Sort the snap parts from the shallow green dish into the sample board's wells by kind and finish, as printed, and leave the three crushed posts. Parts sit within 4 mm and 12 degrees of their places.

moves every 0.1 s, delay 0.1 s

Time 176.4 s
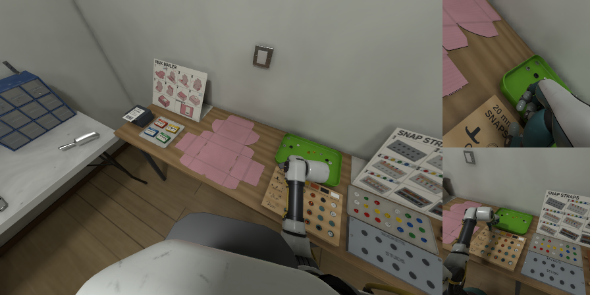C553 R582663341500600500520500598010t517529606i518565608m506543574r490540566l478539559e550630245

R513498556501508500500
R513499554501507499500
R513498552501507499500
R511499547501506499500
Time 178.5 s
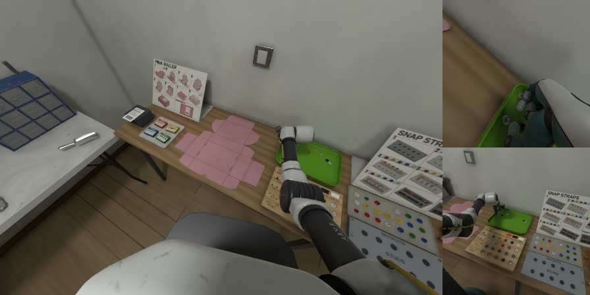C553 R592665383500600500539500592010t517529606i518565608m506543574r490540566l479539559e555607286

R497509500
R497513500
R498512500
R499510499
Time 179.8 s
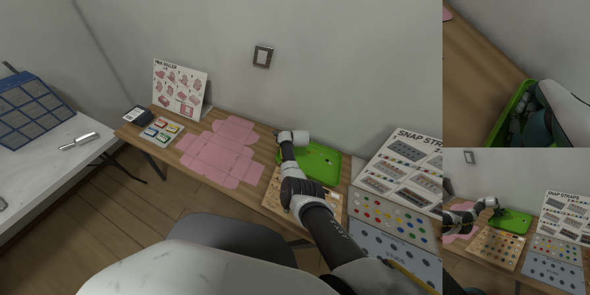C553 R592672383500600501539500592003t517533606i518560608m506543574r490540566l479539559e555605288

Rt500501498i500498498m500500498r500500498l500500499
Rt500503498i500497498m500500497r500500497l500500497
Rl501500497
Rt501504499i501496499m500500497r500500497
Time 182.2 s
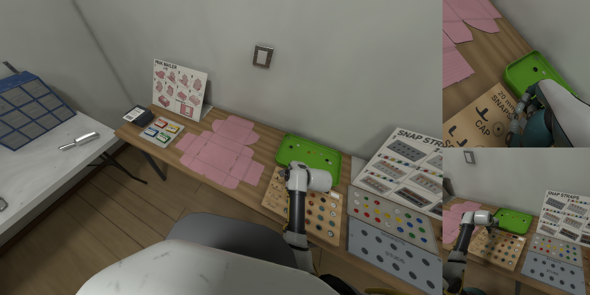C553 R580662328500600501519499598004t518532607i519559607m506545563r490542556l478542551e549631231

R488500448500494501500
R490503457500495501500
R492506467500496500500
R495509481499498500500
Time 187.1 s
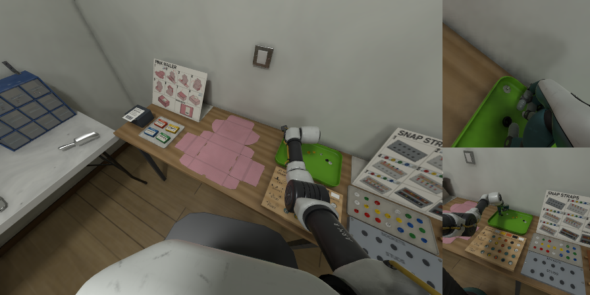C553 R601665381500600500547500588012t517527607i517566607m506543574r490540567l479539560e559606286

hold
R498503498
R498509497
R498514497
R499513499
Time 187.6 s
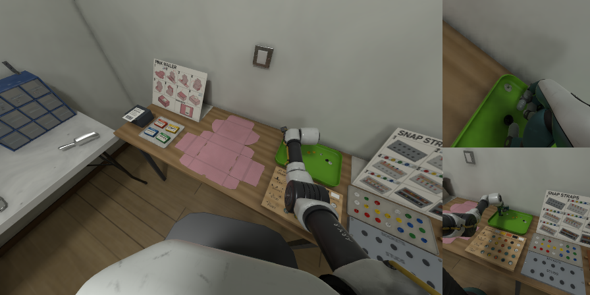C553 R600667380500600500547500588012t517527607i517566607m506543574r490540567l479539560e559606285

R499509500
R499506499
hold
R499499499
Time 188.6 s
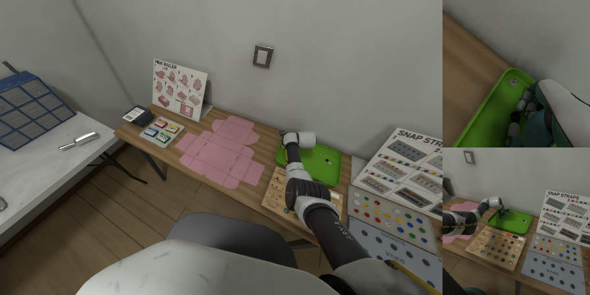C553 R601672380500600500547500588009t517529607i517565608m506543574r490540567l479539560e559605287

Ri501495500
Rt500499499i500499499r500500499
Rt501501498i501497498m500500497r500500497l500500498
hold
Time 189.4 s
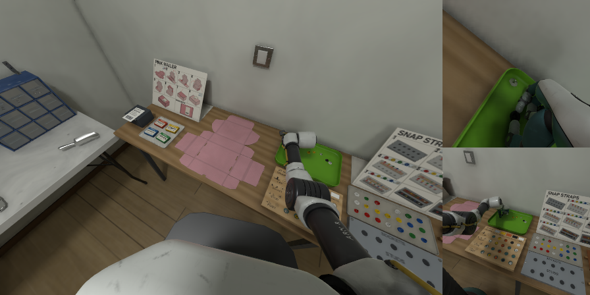C553 R601672380500600500547500588005t518532606i518561607m506543570r491540562l479539556e559605287

R499497499m500500497r499500497l500501498
R499489499
R499481497t500501499m500501498r500501498
R500475487500501500500t500501500m500501500r500502500l500501500
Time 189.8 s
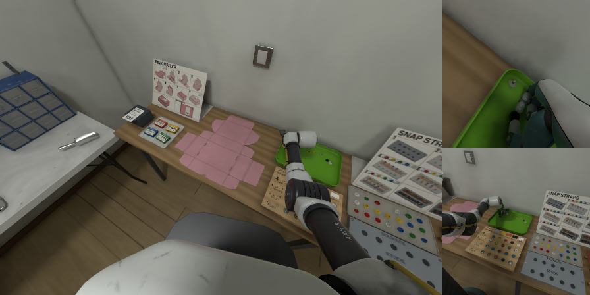C553 R600670380500600500547500588005t518532606i518561607m506543566r490540559l479540554e559605286

R501476474500502500500
R503482460500503500500m500500502r500501501
R504491449500503500500i500498500r500500501l500500501
R504497442500504500500
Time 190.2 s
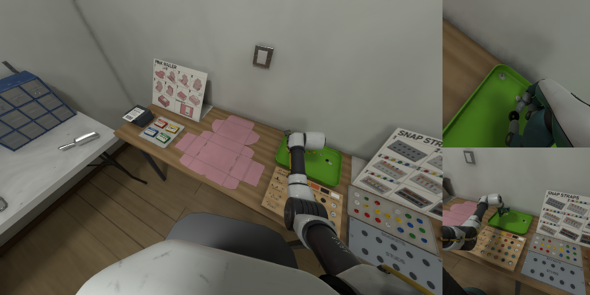C553 R602662368500600501550499587005t518532607i518560607m506544567r490542560l479541554e558615275

R504499440499504500500t500503498i501497499
R504499441499504500500t500504498i501496499m500500499r500500499l501500499
R505499441499504500500
R505499441500504500500m500500498r500500498
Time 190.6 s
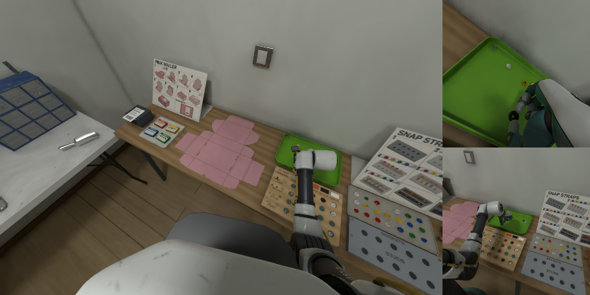C553 R604662344500600501555499584005t518532607i519560608m506544567r490542560l479540554e560626253

R505499441500504500500
R505500440499504501500l500500499
R505500441499504501500
R505499443500504500500
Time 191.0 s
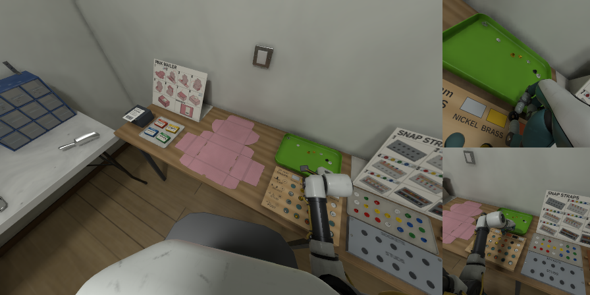C553 R606662320500600500560500580005t518532607i518560608m506544566r490541559l479540553e567628228

R504499445500503500500
R503501451499503500500
R502505460
R501508475500502500500
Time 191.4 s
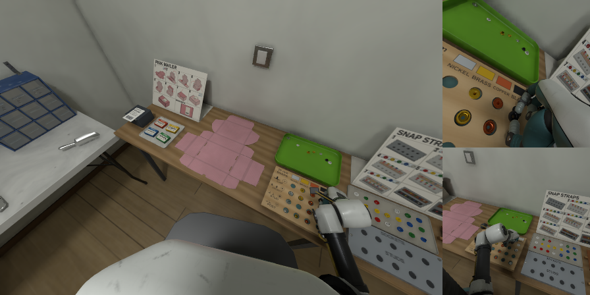C553 R608663299500600501563499577005t518532607i518560608m506544566r490541558l479540553e578619202

R500511489
R500508498
R499504500499500500500
hold
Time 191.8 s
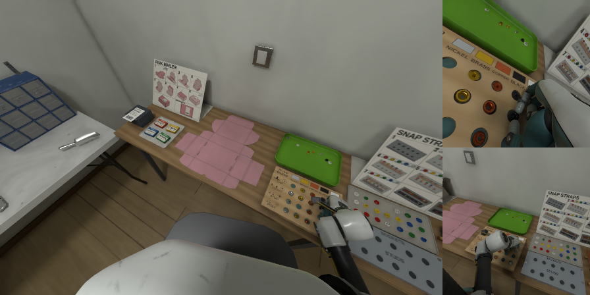C553 R608667294500600501564499577005t518532607i518560608m506544566r490541558l479540553e579615195

hold
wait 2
R500499502
R500499503
hold
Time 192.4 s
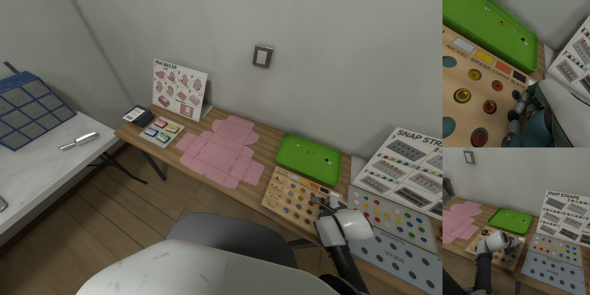C553 R608667294500600500564500577005t518532607i518560608m506544566r490541558l479540553e579615195

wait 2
R499499501t500502499i500497499
R499500501t500501500i500499500
Rt500498500i500502500
R499498502t500496501i500504500
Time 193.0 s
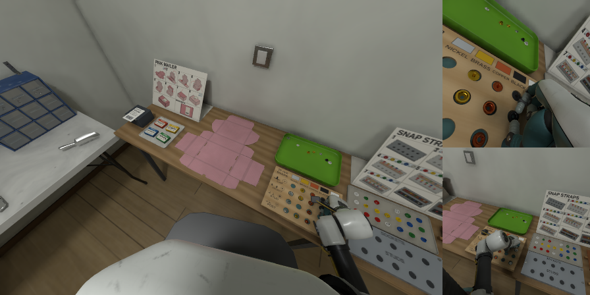C553 R608667294500600500564500577005t518532607i518560608m506544566r490541558l479540553e579615196

R500492504t500495500i500505500
R501486509500499500500t500498500i500505500m500500501r500500501l500500501
R504486523500498500500t500500499i499503500m500499504r500499504l500499502
R506491538500497500500i499501500m500500506l501498503
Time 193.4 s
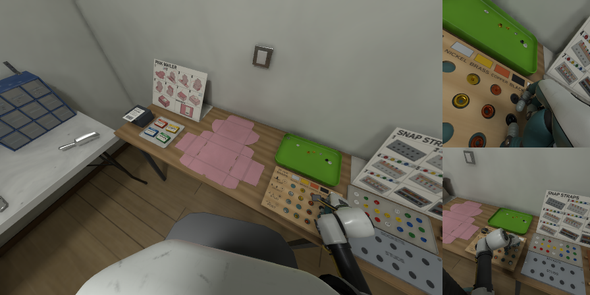C553 R609665296500600501564500577012t518527607i518565608m506544566r490541558l478540553e581615197

R508496550500497500500m500500506r500499504l501498503
R509498555500496500500m500500504r500500504l501499503
R509498556500496500500m500500503r500500502l500500502
R509498555500496499500r500500502
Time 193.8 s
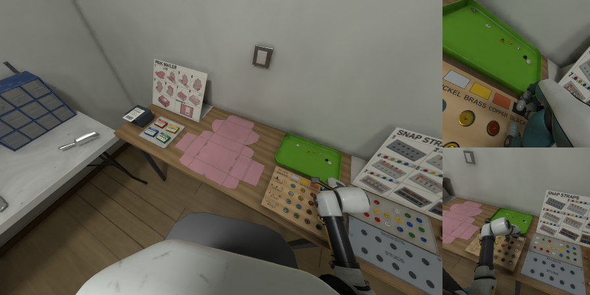C553 R612663314499600501560500580011t518528607i517566608m506544572r490540563l479538557e577623217

R510498555500496499500l500500501
R510498554500496499500l500500501
R509498554500496499500r500500501
R509498555501496500500l500501501
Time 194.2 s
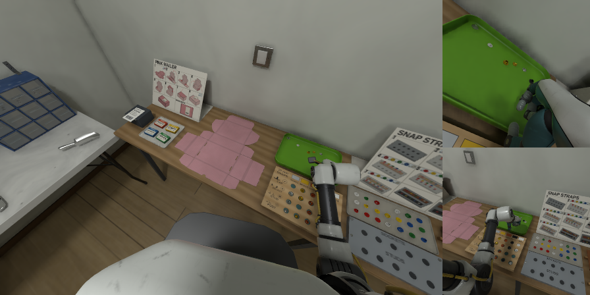C553 R616663336500600500556500583011t518528607i517566608m506544574r490540565l479538558e573625242

R509498553501496500500
R509498551501496499500
R508499546501497499500
R507500538501498499500
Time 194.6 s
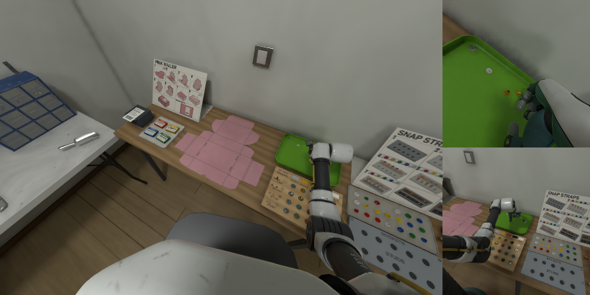C553 R620663358499600500550501586011t518528607i517566608m506544574r490540566l479539559e572617266

R505503527501498499500
R503505517
R501504507
hold
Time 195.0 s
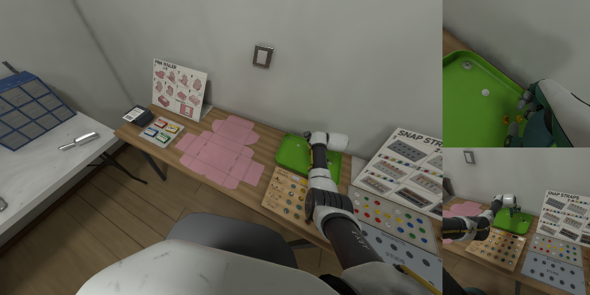C553 R623664371500600500548500588011t518528607i517566608m506544574r490540566l479539559e572606280

hold
hold
hold
hold
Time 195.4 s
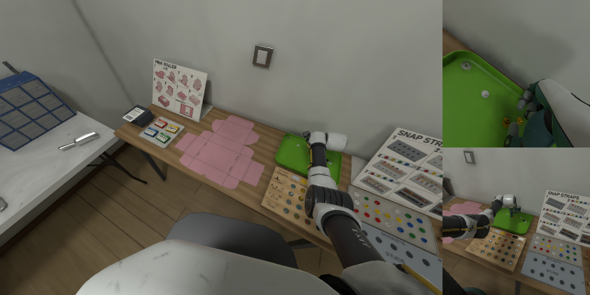C553 R623665372500600501548499588011t518528607i517566608m506544574r490540566l479539559e572605281

R499498497
hold
hold
hold
R498504499
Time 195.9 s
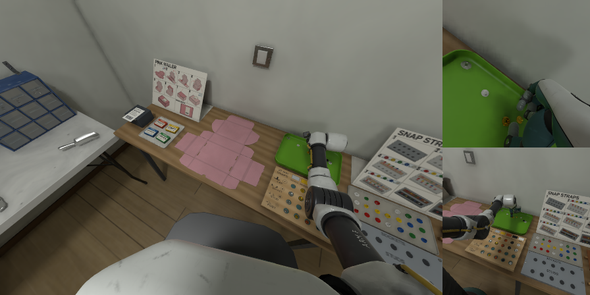C553 R623665371500600501548499588011t518528607i517566608m506544574r490540566l479539559e572606281

R498510498
R498514498
R499512499
R499509499
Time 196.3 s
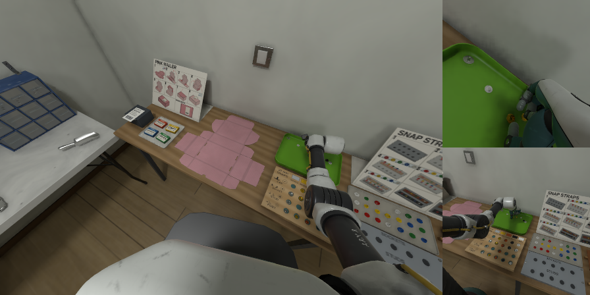C553 R623670371500600500548500588011t518528607i517566608m506544574r490540566l479539559e571606281

R499505499
R499502499
hold
hold
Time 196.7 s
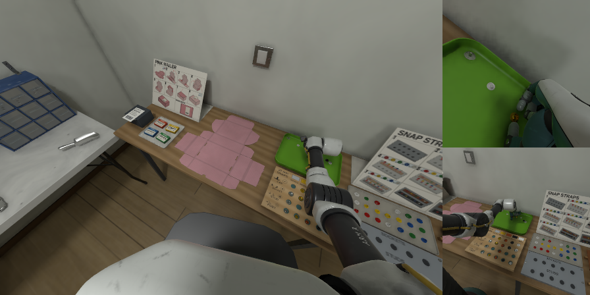C553 R623672371500600501548499588011t518528607i517565608m506544574r490540566l479539559e571604283

Rt500505500i501495500
hold
hold
Ri500495500
Rt500501500i500495500
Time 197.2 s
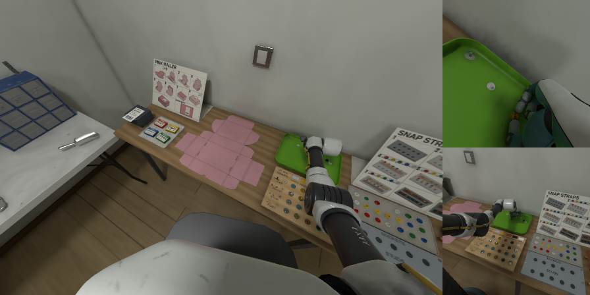C553 R623672371500600501548499588004t518533607i518561608m506544574r490540566l479539559e571604283

Rt500497500i500499500
Rt500501498i500499498m500500499r500500499l500500499
Rt501503497i501497498m500500497r500500497l501500497
Rt501505498i501495498
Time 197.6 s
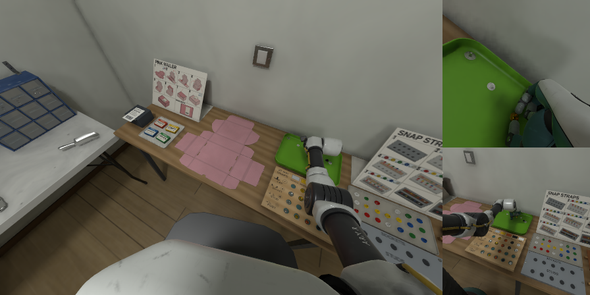C553 R623672371500600501548499588005t517531606i518559607m506544574r490540566l479539559e571604283

Rm500500497r500500497
Rm500500497r500500497l500500498
Rt500504498m500500497l500500498
Rm500500497r500500497l500500498
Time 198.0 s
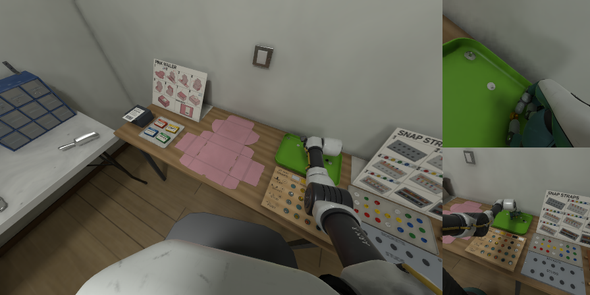C553 R623672371500600501548499588004t518533606i519559607m506544570r490540562l479539556e571604283

Rm500500497r500500497l500501498
R499494499
R498485499m500500497r500501497l500501498
R496477494t500503498m500500497l500501498
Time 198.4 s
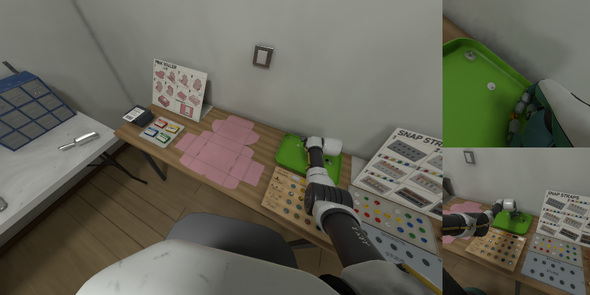C553 R623672371500600500548500588003t518533606i519559608m506544566r491540559l479540553e571605282

R491475484500499500500t500501499i500497499m500501498r499501499l500501499
R486479473m500500501r499501501l500500501
R480486463500498500500t500502499m500500502
R476494454i501496498
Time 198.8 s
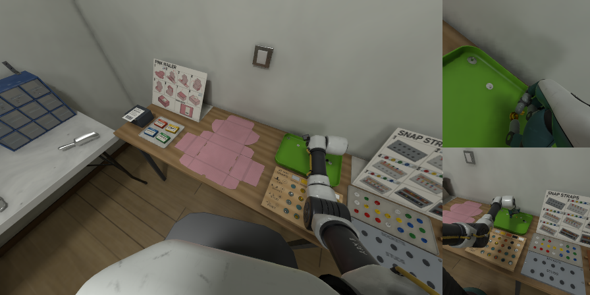C553 R620664365500600501547499588004t518533606i518559608m506544564r490541557l478541552e571613272

R473498450499498501500t500503498i501495497r500501500
R472499448499498501500m500501499r500501499l500500499
R472499449500498500500t500504498m500501498r500501498l500501499
R473500448500498500500l500501498
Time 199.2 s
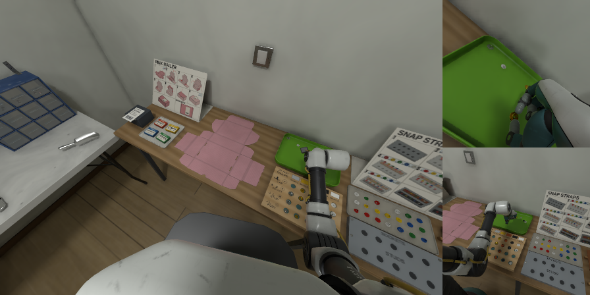C553 R610662346500600501545499589004t518533607i518559608m506544565r490542558l478541553e568624251

R473499448500498501500m500500498
R473499448499498501500
R472500448499498500500
R472500449499498500500
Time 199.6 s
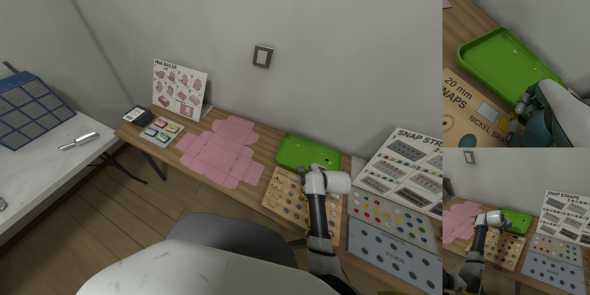C553 R599662325500600501543499590004t517533607i518559608m506545563r490542556l478542551e565629228

R473500451500498501500
R475500453500498501500
R479503461500498500500
R483506469
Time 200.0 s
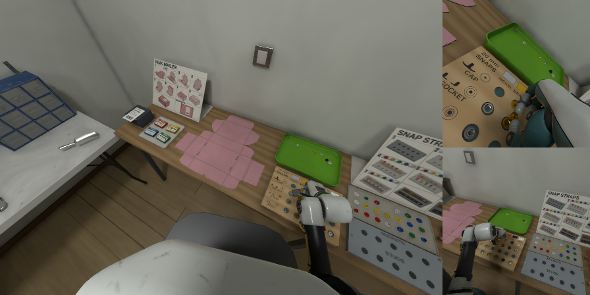C553 R589662305500600501540499592004t517533607i518559608m506545563r490542556l478542551e559626205

R489510482499499501500
R495511494t500502498i501496498m500500501
R498507500t500501499i501497499m500500502r500500501l501499501
R499502501m500499503r500499502l501499502
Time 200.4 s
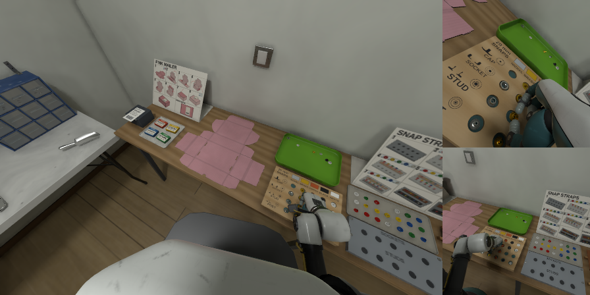C553 R584666296500600500539500592004t517533607i518559608m506545563r490542556l478542551e555624196

Rm500499503r500499503l501499503
Ri500497498m500500503
hold
hold
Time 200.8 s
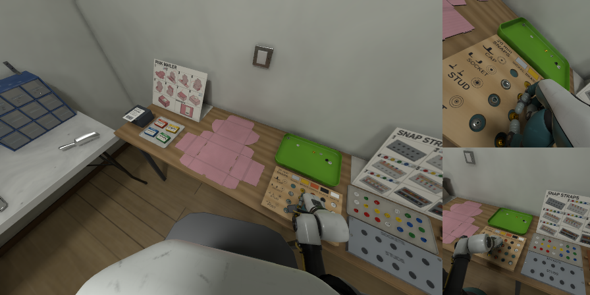C553 R584667296500600500539500592003t518533607i519559608m506544566r490541559l479540554e554624196

hold
R500500503
hold
hold
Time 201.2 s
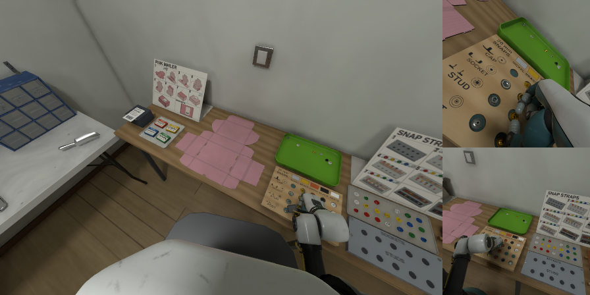C553 R584667296500600500539500592004t518533607i518559608m506544567r490541560l479540554e554624196

hold
R499499501i500498499
R500500501t500501500i500499500
Rt500498500i500502500
R500498501t500495501i499504500
R501492503t500495500i499505500
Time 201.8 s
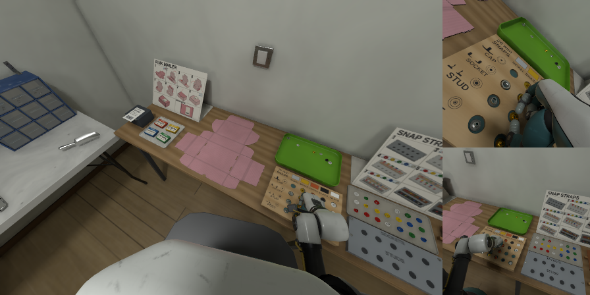C553 R584667296500600500539500592004t518532607i518559608m506544567r490541560l479540554e555624197

R504486507t500497500i499505500m500500501r500500501l500500501
R513486517500502499500t500500499m500499504r500500502l500500502
R524491527500504500500m500499505r500500503
R532496535500505500500m500499505r500500503
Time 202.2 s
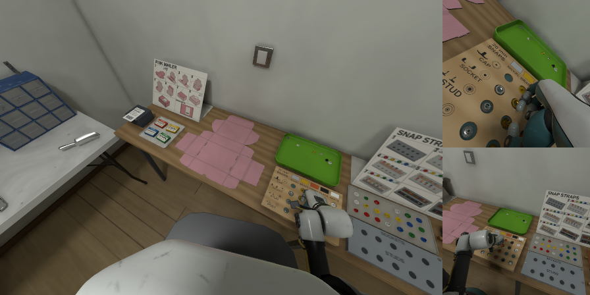C553 R587663299500600500540500592011t518528607i517565608m506544569r490541561l478540555e559625200

R535498539500505500500m500500503l500500502
R536498540500505500500r500500502
R535498539500506499500r500500502
R535498539500506499500l500500501
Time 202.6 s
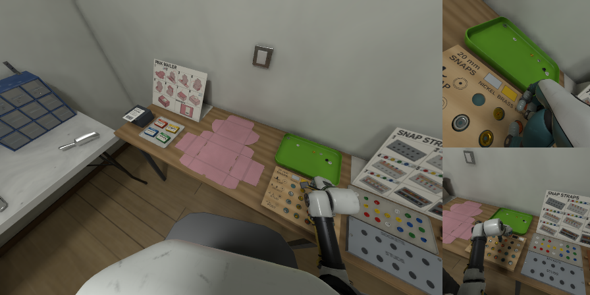C553 R601663314499600500546500589010t518529606i517566608m506543574r490541564l478540557e570626215

R536498540500506499500r500499501
R536498540500505499500r500499501
R535499539500505500500m500500501l501499501
R536498539501505500500
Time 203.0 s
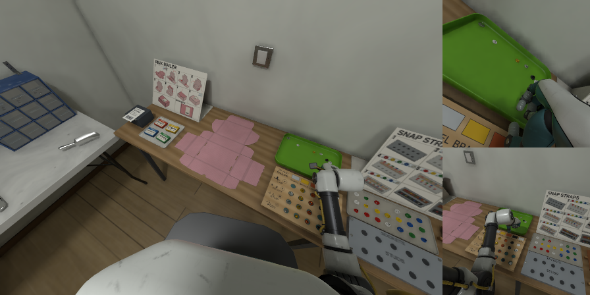C553 R616663330500600500553500585010t518529606i517566608m506543574r490541565l478540558e576625235

R536498538501505499500
R535498538501505499500
R532498537500506499500l500500501
R529499533500505499500
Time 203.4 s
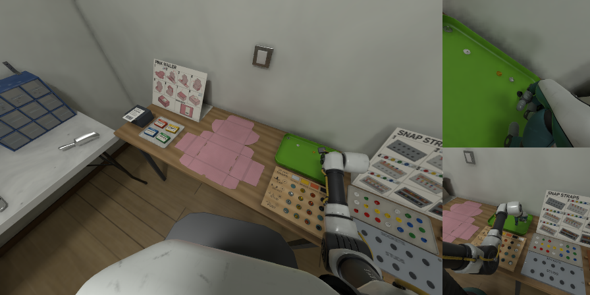C553 R631663346499600500559501581010t518529606i517566608m506543574r490540566l479539559e579618255

R524501528501504499500
R517504519
R510505511500502498500
R504504505
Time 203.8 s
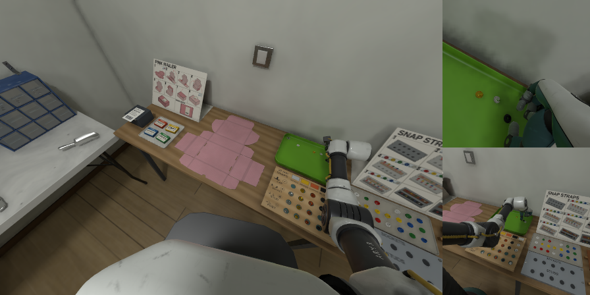C553 R642664357499600500563501577010t518529606i517566608m506543574r490540566l479539560e581607273

hold
hold
hold
hold
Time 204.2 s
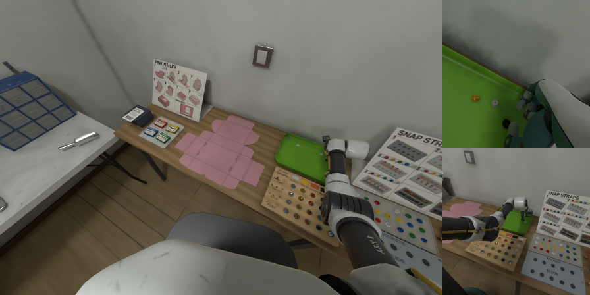C553 R644665359500600500564500577010t518529606i517566608m506543574r490540566l479539560e581605276

hold
R498497498
R498497497
hold
hold
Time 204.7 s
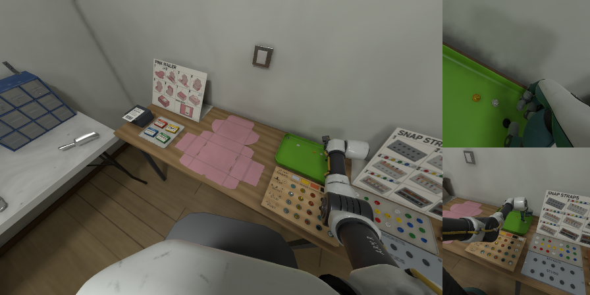C553 R643665359500600500564500577010t518529606i517566608m506543574r490540566l479539560e581605275

hold
R498503498
R497509496
R497513496
R499513498
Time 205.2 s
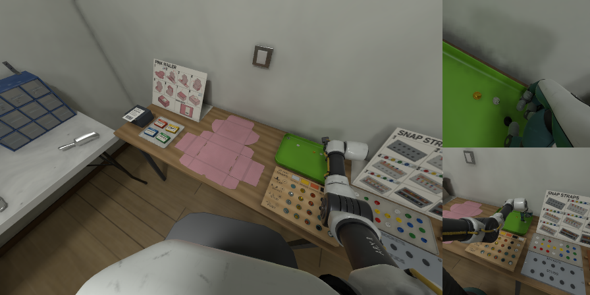C553 R643667358500600500564500577010t518529606i517566608m506543574r490540566l479539560e581606275

R499509499
R499506499
hold
hold
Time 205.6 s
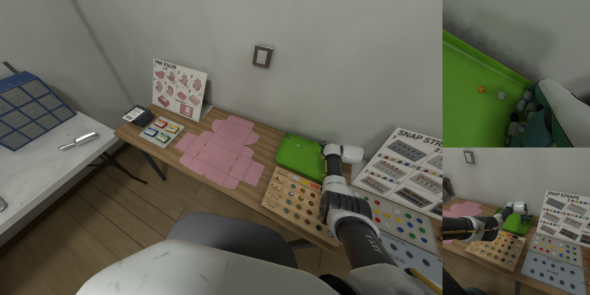C553 R643672358500600500564500577010t518529606i517566608m506543574r490540566l479539560e580605277

hold
Rt500505500i501495500
hold
hold
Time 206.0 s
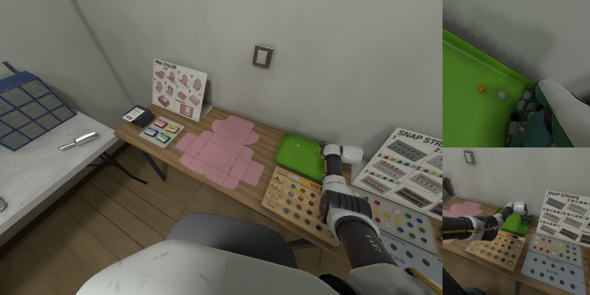C553 R643672358500600500564500577007t518531606i518563607m506543574r490540566l479539560e580605277

Ri500496500
Rt500501500i500496501
Rt500498500i500499500
Rt500501498i500498498m500500498r500500499l500500498
